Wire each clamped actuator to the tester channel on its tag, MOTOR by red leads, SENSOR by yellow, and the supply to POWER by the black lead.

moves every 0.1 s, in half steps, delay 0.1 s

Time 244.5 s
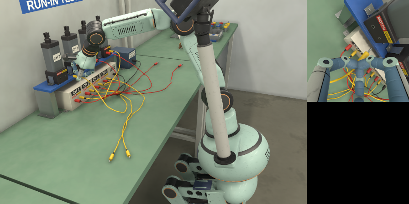C528 R410612525455586526506474596000t500492632i507503629m495507634e525551519

Rt500510493i492497495m512488488
R500500500
R500500500
hold
hold
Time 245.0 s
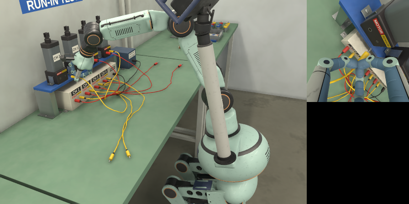C528 R409612525455585526506474596000t500492633i507503629m495507634e524552519

hold
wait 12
R489500503499506498500
R477500506499510498500
R475502507499508498500
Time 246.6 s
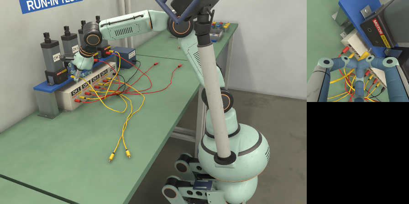C528 R407612526456586527508474596000t500492633i507503629m495507634e520554518

R483500507499504498500
R488500507
R488500505
hold
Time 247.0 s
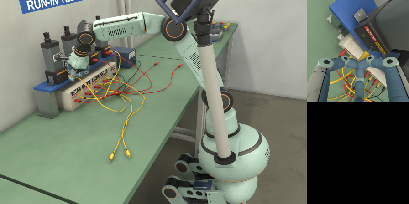C528 R404613527458587527510475596000t500492633i507503629m495507634e516556518

R498500501
hold
hold
hold
R495500503503502505500
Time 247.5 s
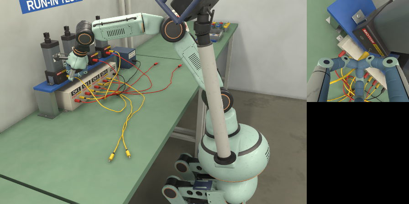C528 R403612527458587527511475596000t500492633i507503629m495507634e516556518

R491500503505502512500
R491500503507500517500t500511492i491496494m513488486
R491500503507498519500t500512491i489495492m515487484
R486500506505498512500t500514490i488494491m516486483
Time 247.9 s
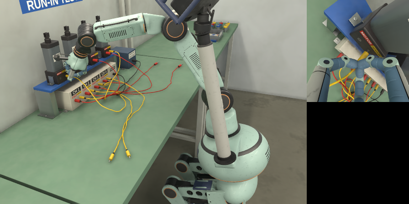C528 R401612528451581531514472595000t500492633i507503629m495507634e519554518

R478498510503500505500i487494490m517485482
R478500510t500514489
hold
hold
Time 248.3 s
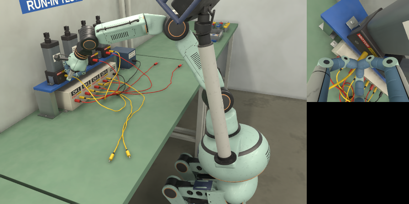C528 R400612529448579532514471595000t500492632i507502629m495507634e519555518

hold
hold
R493500502t500513490m517487482
R500500500t500506494i494498496m509491489
R502500501t500495499i504504501m496499496
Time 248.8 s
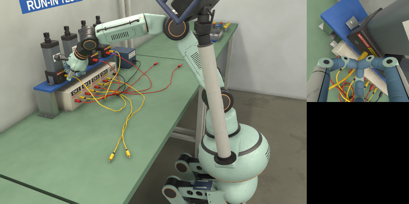C528 R400612529448579532514471595000t500492633i507502629m495507634e519554518

R504498499t500489500i510507503m488503498
R512482495t500487501i510508504m487504499
R522466490t500491501m489504501
R541458481t500497500m495501501
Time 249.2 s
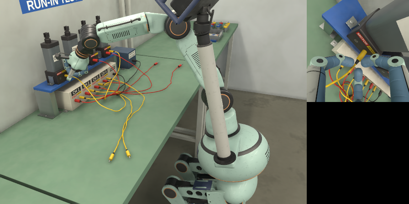C528 R403608528447579532514471595023t500480633i516509632m484510632e522553518

R557458471501498498500t500498500i503502501m497501501
R558476459503482489500i502501500
R550500450507464477500t500499500
R541516446509454471500
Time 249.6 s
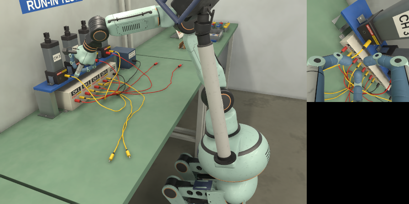C528 R415603519450582528499468595027t500478633i518511633m481511633e532548519

R539524441509448471500
R537526440506446473500
R537526440506446473500
R538526443506446475500
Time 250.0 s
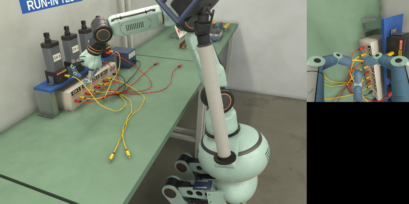C528 R423609506459590514456467583028t500478632i519511633m481511633e533547518

R538526443503444478500
R540526443499444481500
R540526443499442481500
R541528441499440481500
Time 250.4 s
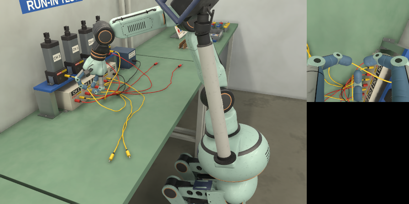C528 R433615492470596500420475555028t500478632i519511633m481511633e534547518

R541526441498442485500
R543528442496440486500
R543526442495440488500
R543528442493440489500
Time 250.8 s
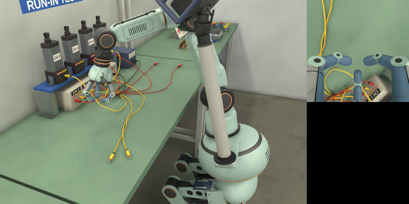C528 R442621479483598488402485515028t500478632i519511633m481511633e534547517

R543528442490440491500
R543526442490440493500
R545526442487440494500
R546528443485442495500
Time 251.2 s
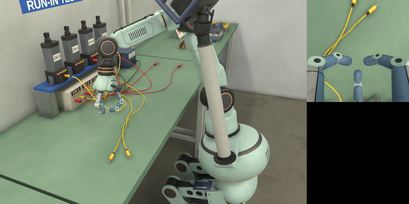C528 R452626466497597475405489471028t500478632i519511633m481511633e532548516

R544528444484442497500
R545528442481442501500
R544530444480446502500
R545538442483454501500
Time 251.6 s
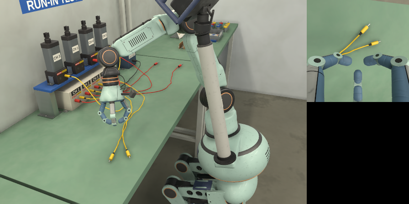C528 R463633453510593464425483436028t500478632i519511633m481511633e530548514

R542546444489468501500
R535548454494484500500
R527540464
R514522481
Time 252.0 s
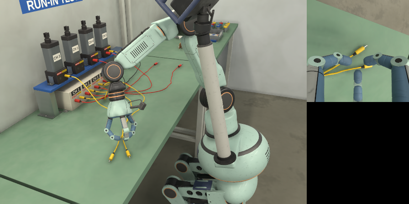C528 R471642442515591461436479426028t500478632i519511633m481511633e528550511

hold
R500500500
hold
R500502500
R501518498500504500500
R501534496500508500500
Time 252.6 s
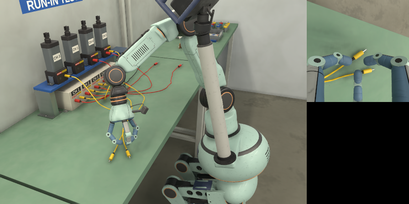C528 R471644442515591461435479427028t500478632i519511633m481511633e527550510

R502536494500506500500
R501530496500504500500
R501524498
R500520500t500505500i496497500m505497500
